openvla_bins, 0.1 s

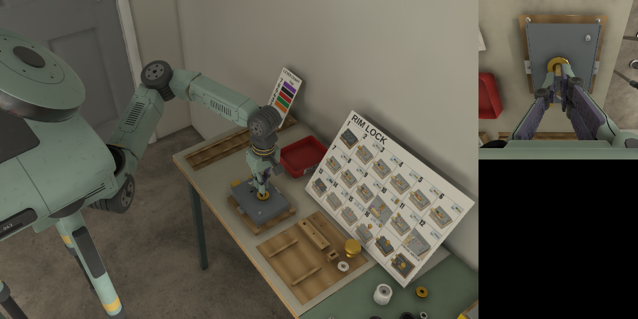R 69 75 1333, 2 70 71, -83 40 -38, 7. Base. Camera 1106, -1 -70 -72

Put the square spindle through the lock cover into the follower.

128 129 129 128 128 128 1 128 128 128
